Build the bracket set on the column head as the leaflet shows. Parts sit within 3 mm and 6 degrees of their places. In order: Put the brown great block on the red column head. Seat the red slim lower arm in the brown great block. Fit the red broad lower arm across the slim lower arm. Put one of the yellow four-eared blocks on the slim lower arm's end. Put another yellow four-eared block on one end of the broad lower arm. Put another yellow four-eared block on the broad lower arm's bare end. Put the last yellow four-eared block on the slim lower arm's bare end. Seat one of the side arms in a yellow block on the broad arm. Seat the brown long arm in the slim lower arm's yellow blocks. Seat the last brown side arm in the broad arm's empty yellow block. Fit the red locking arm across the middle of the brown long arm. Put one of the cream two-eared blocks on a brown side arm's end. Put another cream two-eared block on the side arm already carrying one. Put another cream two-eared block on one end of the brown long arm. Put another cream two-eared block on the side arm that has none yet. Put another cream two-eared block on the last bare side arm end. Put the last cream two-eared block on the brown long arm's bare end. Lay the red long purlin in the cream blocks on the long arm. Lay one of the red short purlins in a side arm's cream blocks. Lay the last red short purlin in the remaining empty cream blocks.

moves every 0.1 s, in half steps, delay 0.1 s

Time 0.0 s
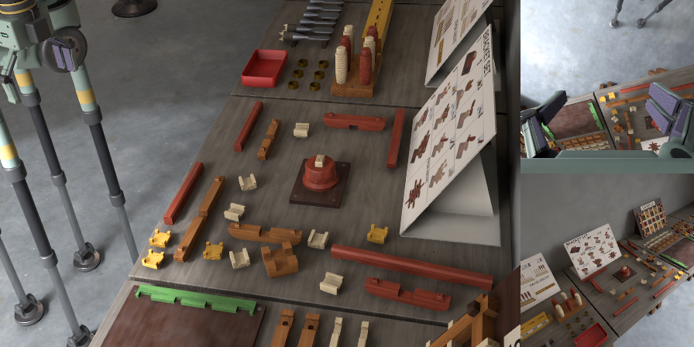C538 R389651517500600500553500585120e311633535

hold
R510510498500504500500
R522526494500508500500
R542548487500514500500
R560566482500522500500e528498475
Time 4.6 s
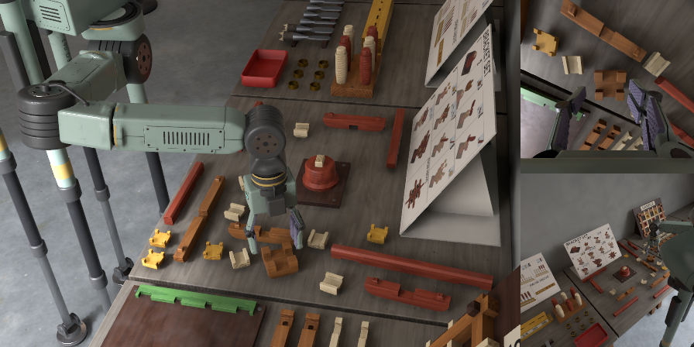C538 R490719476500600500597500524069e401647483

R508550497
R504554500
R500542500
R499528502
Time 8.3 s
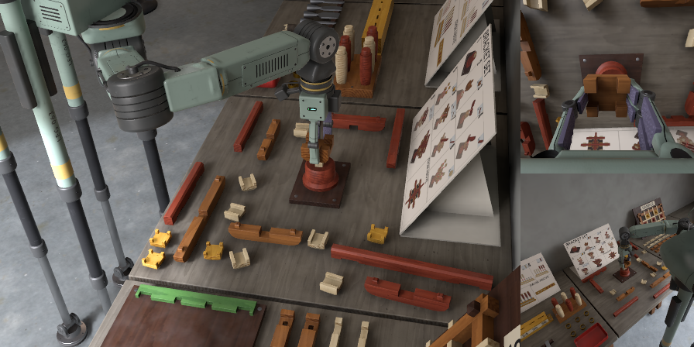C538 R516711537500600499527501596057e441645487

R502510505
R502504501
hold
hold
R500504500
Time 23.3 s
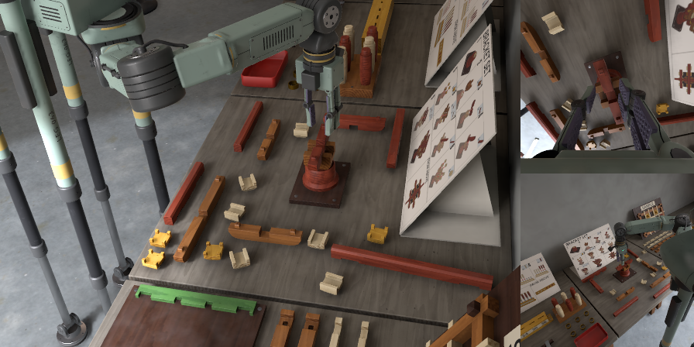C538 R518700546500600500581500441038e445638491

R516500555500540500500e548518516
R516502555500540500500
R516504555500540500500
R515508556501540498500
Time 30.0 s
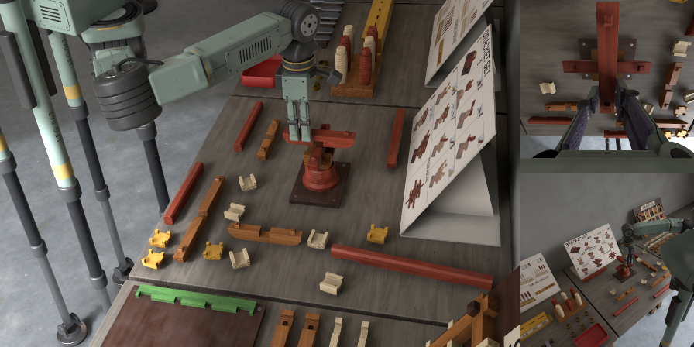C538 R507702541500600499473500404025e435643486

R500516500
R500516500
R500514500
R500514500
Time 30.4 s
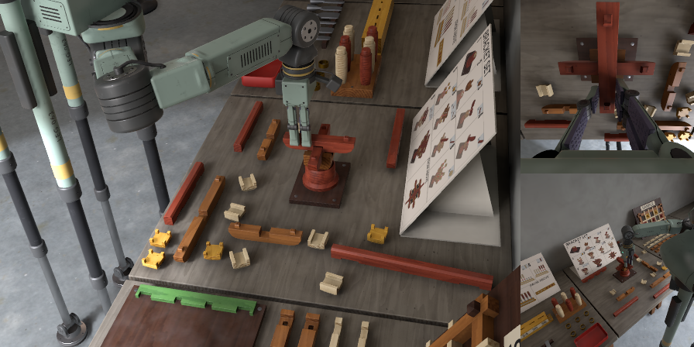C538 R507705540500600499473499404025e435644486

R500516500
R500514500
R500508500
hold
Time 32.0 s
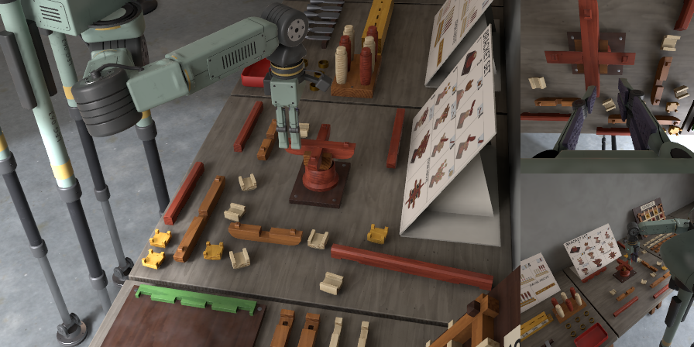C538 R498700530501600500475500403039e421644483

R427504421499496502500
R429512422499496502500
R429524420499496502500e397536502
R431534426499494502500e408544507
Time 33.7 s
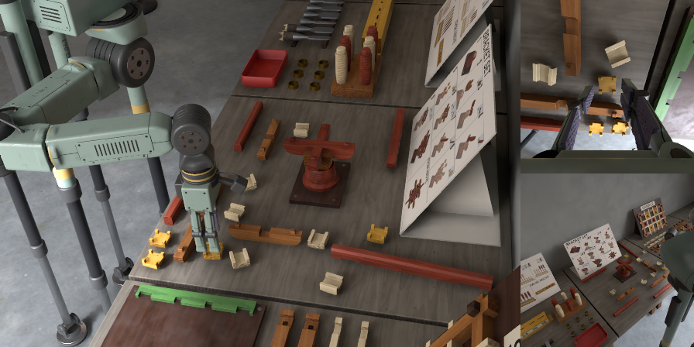C538 R459723487500600500484500401045e369665491

R499520502500498500500
R497532501
R500538500
R500536500
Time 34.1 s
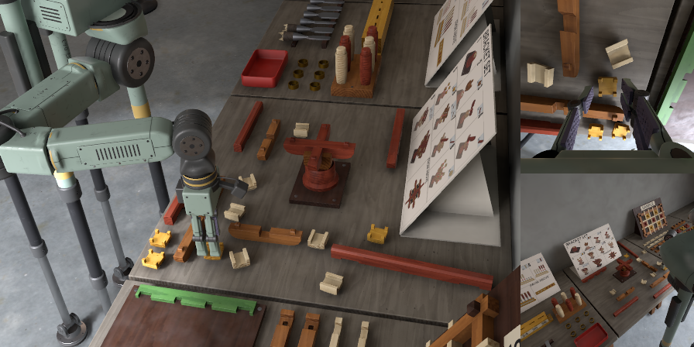C538 R459727487500600500485500401045e368667491

R500526500
R500516500
R500506500
hold
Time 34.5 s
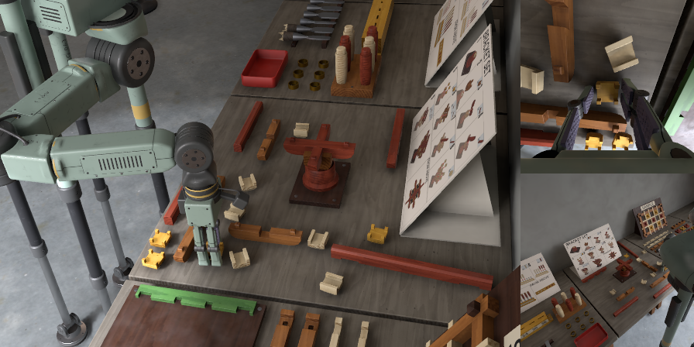C538 R459733487500600500485500401046e368670491

R500500500500500500460
R500500500500500500460
R500500500500500500460
R500500500500500500460
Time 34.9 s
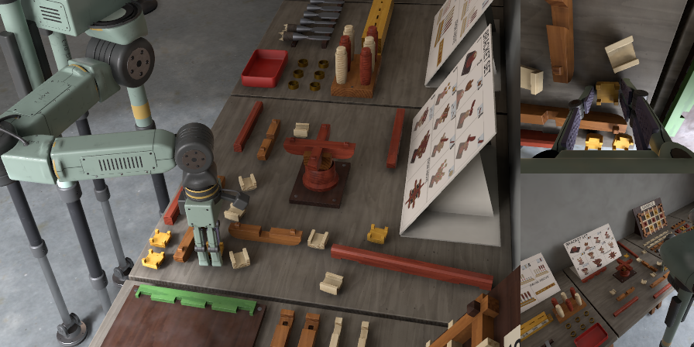C538 R459733487500600500485500401040e368670491

hold
hold
hold
hold
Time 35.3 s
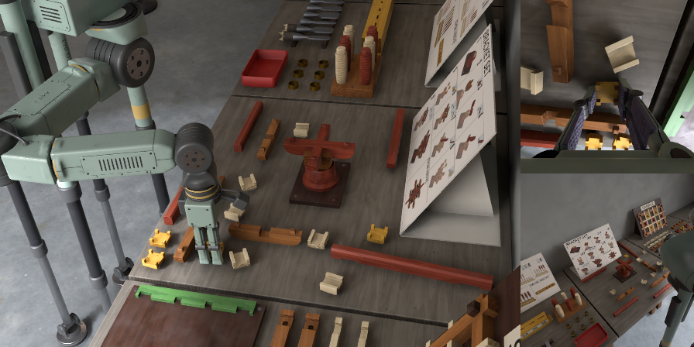C538 R459733487500600500485500401033e368670491

hold
hold
R501488503
R507472505
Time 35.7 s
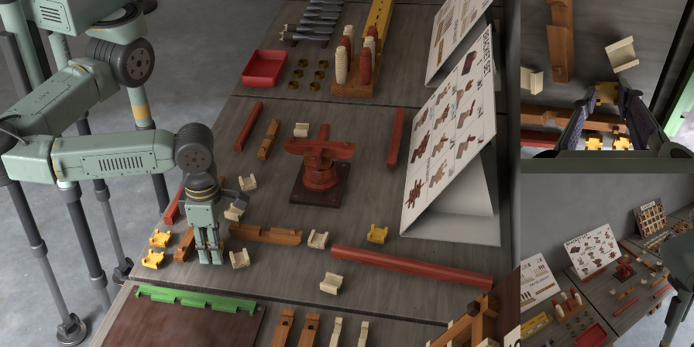C538 R459733487500600500485500401033e368670491

R523454516
R542442529500502500500
R557432539502504501500
R566424545502504501500e578464470
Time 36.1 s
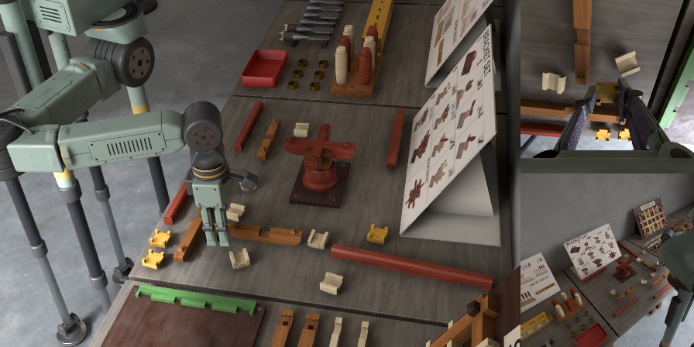C538 R465722492501600500483500401033e373665489

R567426548500504500500
R570428549500504500500
R578436552500506500500
R583448556500506500500
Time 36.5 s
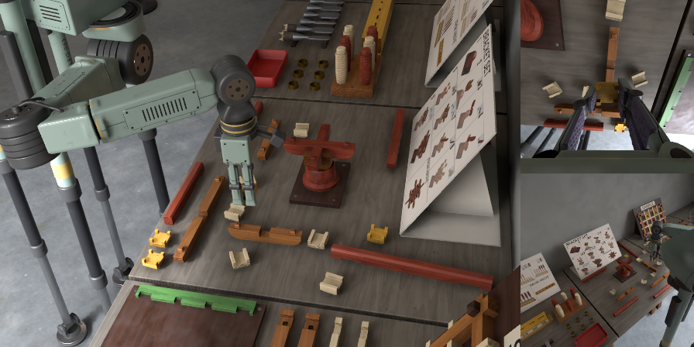C538 R480706502500600500480500402033e389656483

R587462561500506500500
R589476561501506498500
R587490561501504498500
R581500556501504498500
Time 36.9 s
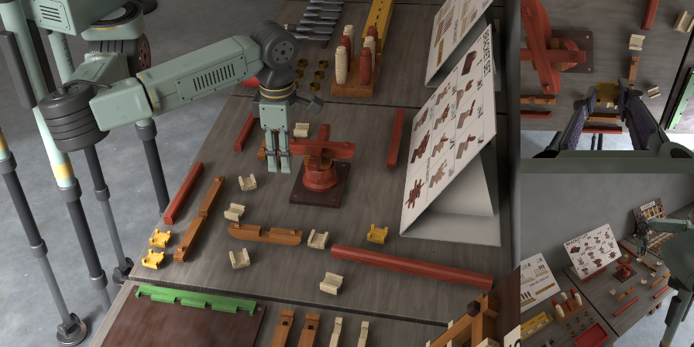C538 R500699516500600500476500403033e418647482

R566504545501504498500
R547504533
R526510520501502498500
R513514510
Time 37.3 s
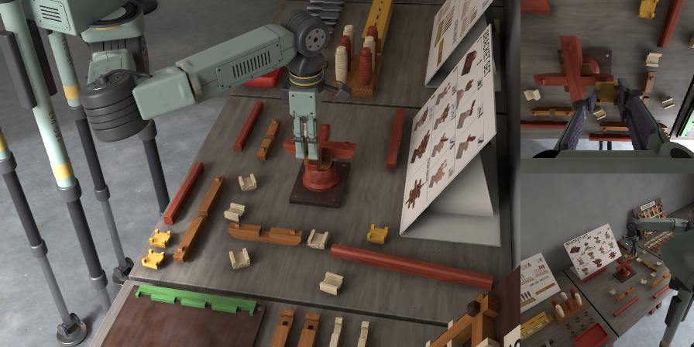C538 R511700524500600500474500404033e430646484

R506510502
R502504501500500500500
hold
hold
R499504497
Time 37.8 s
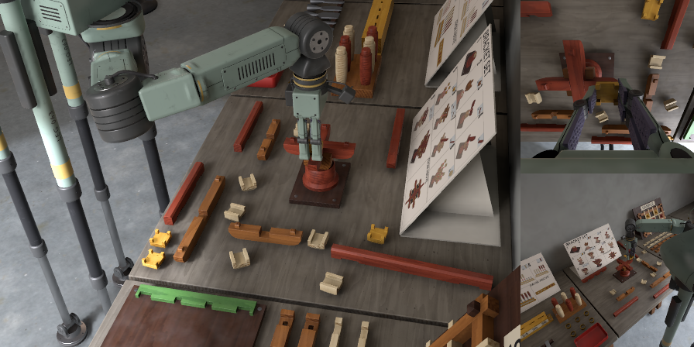C538 R512702525500600500473500404033e431647484

R500506496498500499500
R500510496
R500512500
R500512500
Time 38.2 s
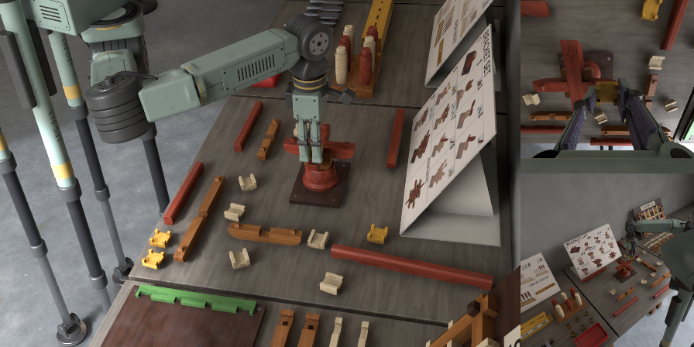C538 R512703524500600499473500404033e431648484

R500512500
hold
hold
R500502500
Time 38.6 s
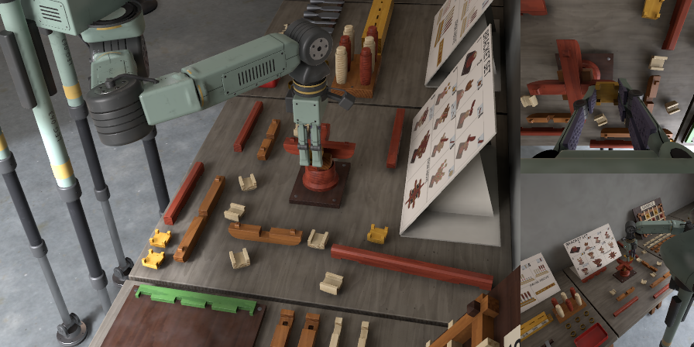C538 R512705524501600499473500404033e431648484

hold
R500502500500500500511
hold
hold
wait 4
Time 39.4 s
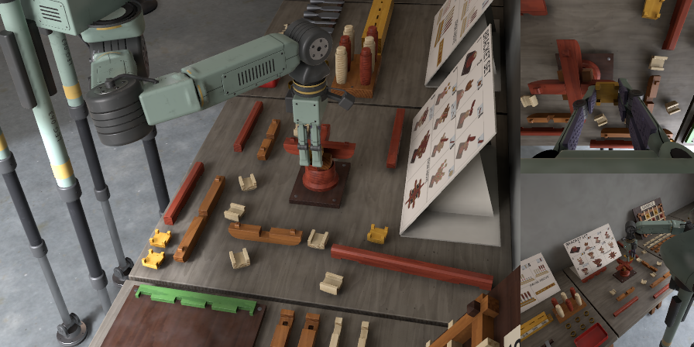C538 R512705524501600499473500404039e431648484

hold
R500498500
R500482500
R504464495
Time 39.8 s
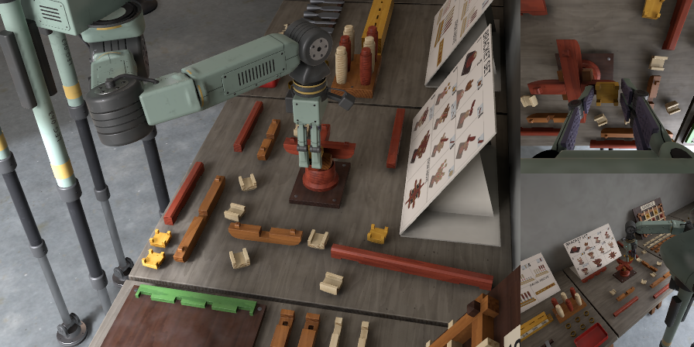C538 R512704524501600500473500404044e431648484

R517456481500502500500
R533462462502504501500
R553482442500506500500e530504506
R563504429500508500500
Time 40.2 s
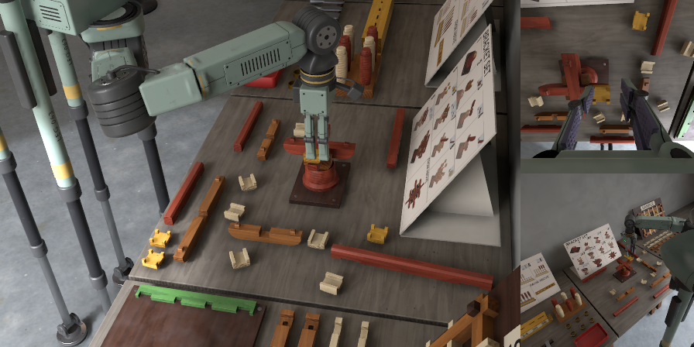C538 R518697517500600500471500404044e434645485

R567532424500510500500
R562552431500508500500
R554570438498506499500
R549578445498506499500
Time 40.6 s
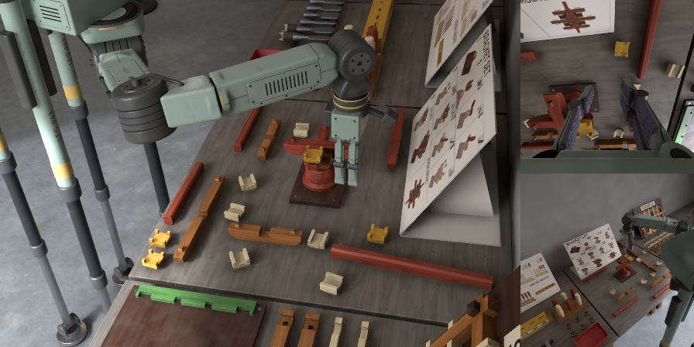C538 R531706502500600501465501406044e443652486

R542578451498506499500
R540574456498506499500
R529556467
R520540478499502497500
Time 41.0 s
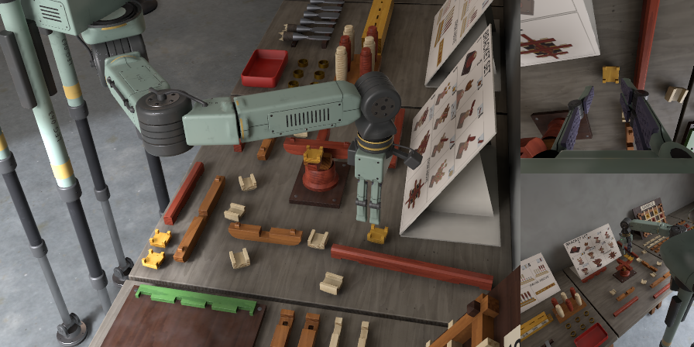C538 R539720493499600501462500408044e449658488

R509518489
hold
hold
hold
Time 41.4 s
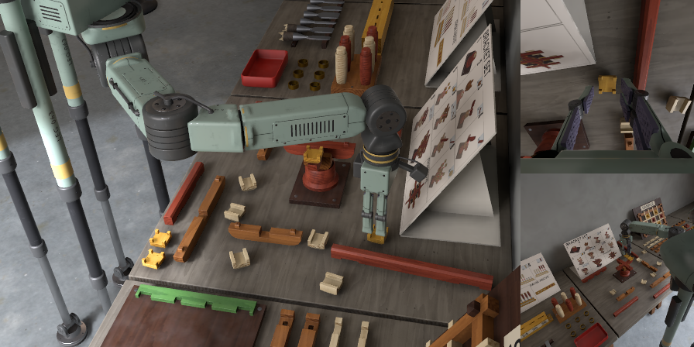C538 R541723491500600500461500408044e451661488

R500502500
hold
R499502502
hold
hold
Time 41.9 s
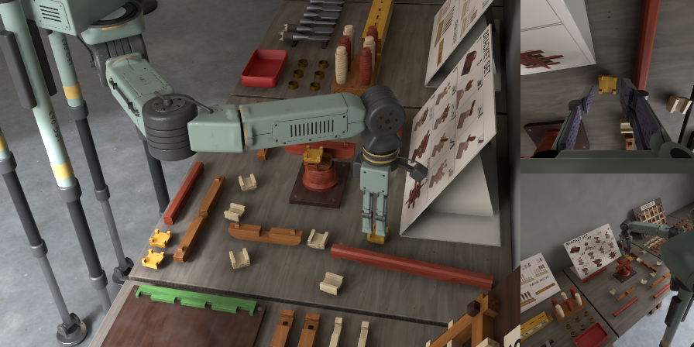C538 R541723492500600500461500408044e450661488

hold
R500514500
R500526500
R500536500
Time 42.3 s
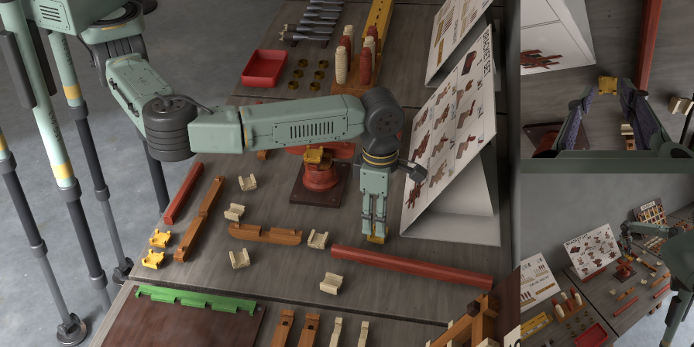C538 R541725492500600500461500408044e450661488

R500538500
R500532500
R500520500
R500510500
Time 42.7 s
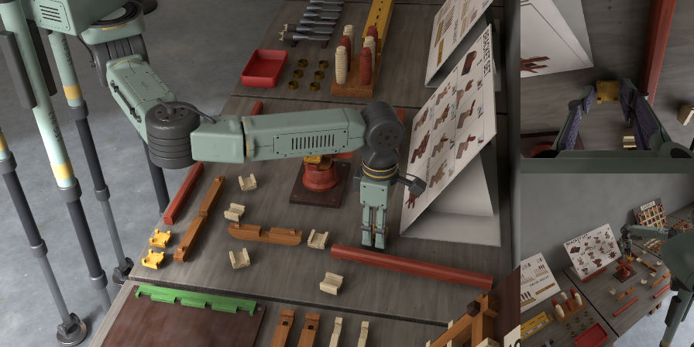C538 R541732492500600500461500408044e451665488

R500504500
hold
R500500500500502500460
R500500500500502500460
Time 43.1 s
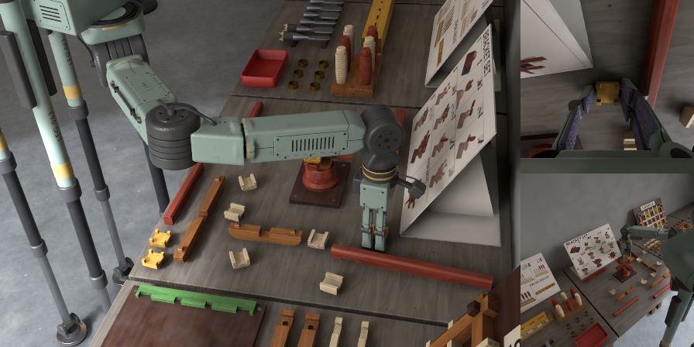C538 R541733492500600500461500408044e451665488

R500500500500500500460
R500500500500498500461
hold
hold
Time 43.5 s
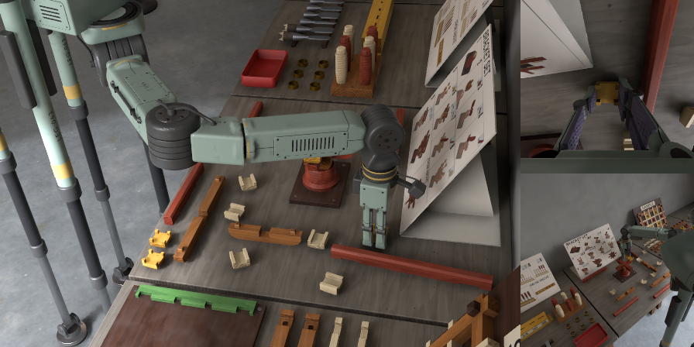C538 R541733492500600500461500408033e451665488

hold
hold
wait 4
R500498500
hold
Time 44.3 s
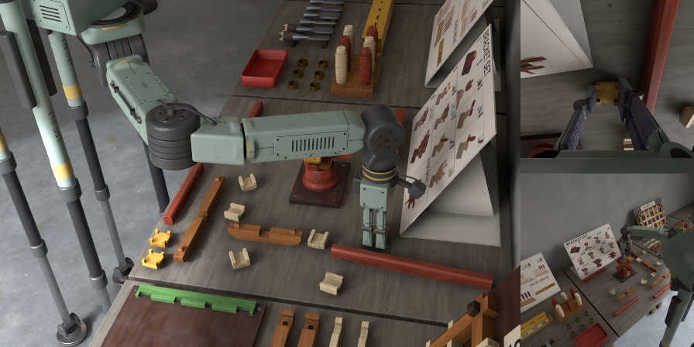C538 R541733492500600500461500408033e451665488

hold
hold
R500488500
R498474504
R494454519
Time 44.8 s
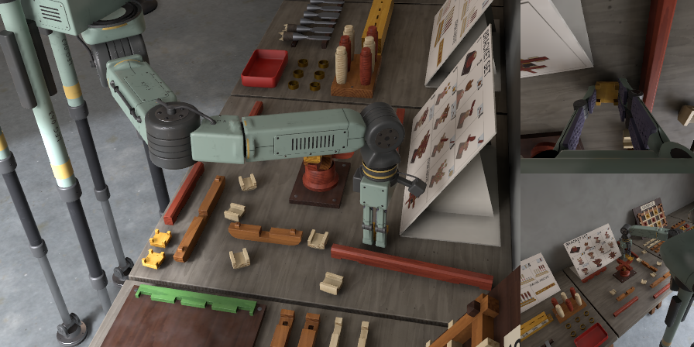C538 R541731492500600500461500408033e451665488

R492440536500498500500
R488424549500496500500
R484418558499494502500
R484418565501494503500
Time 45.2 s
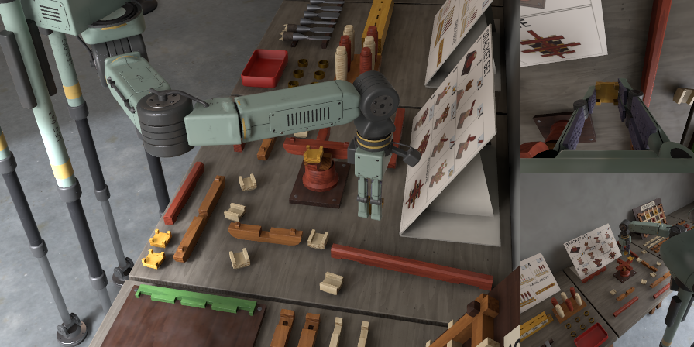C538 R538715501501600499464500407033e448656488

R484422569502494501500
R483432577502492501500
R480448585502492501500e503474508
R477468590501492503500e510486508
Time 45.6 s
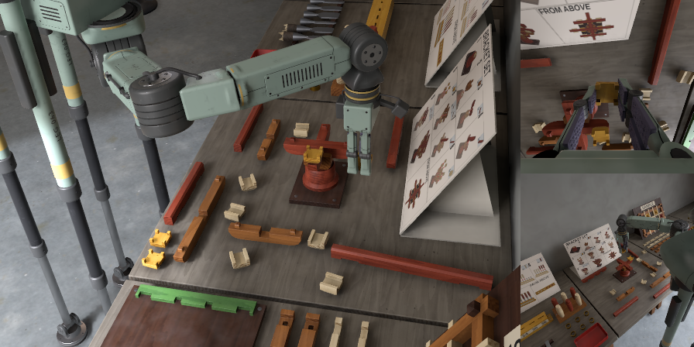C538 R534701518501600500468500405033e448648489

R478488584499492502500
R484500569500494500500
R489504552502496501500
R493510532
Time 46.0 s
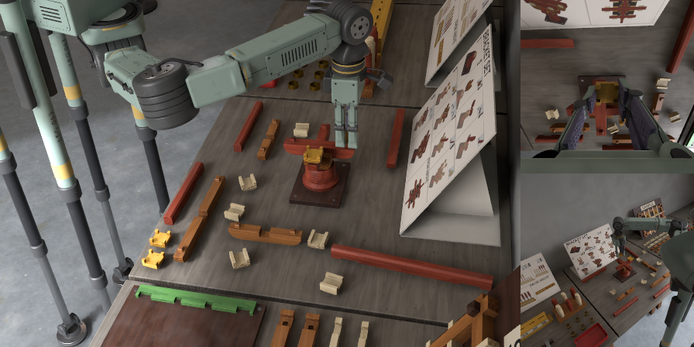C538 R530700532500600499473499404033e450646491

R496514516502498501500
R498512506
hold
hold
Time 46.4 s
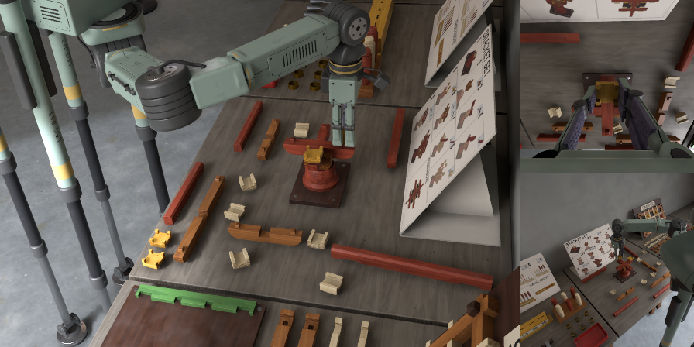C538 R529702535500600500474500404033e451647491

hold
R501502498
R501506498499500497500
R501510498
R501512498
R500512500
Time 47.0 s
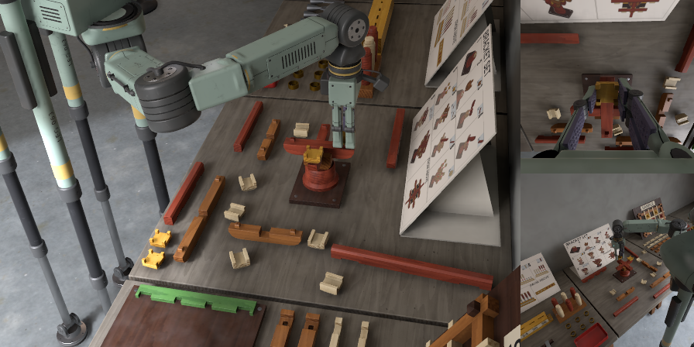C538 R530703534501600500474500404033e450648490

R500512500
R500508500
R500504500
hold
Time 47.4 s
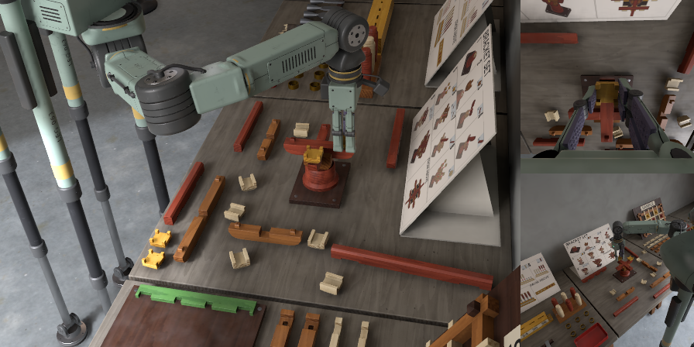C538 R530705534501600500474500404033e450649490

hold
R500502500500500500511
hold
hold
hold
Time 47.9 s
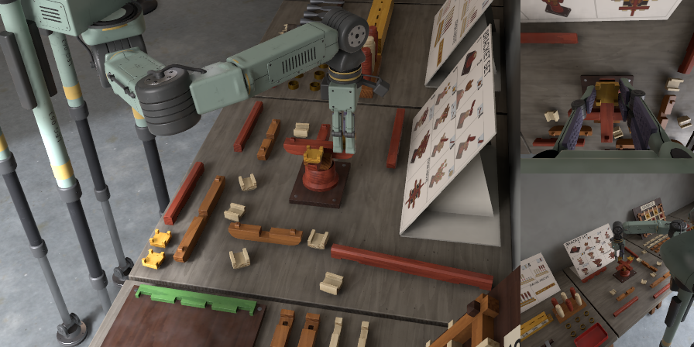C538 R530705534501600500474500404041e450649490

hold
hold
R500488500
R498466499
R485450494
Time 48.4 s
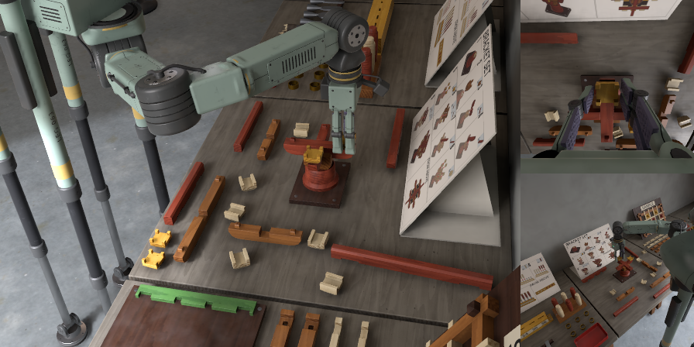C538 R530705534501600500474500404044e450649490

R463442484
R434454470
R410472460
R398492455501502503500
